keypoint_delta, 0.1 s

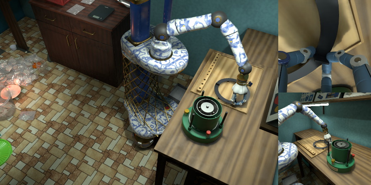R 615 1309 1016, 0 96 -27, -1 -27 -96, 15, tips 0 -25 146, 7 8 143, -6 8 143. Base. Camera 1340, 0 76 65, 100 0 0

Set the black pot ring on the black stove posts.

R500495500500497486500505514t500527486i479482481m520481481 B500500500
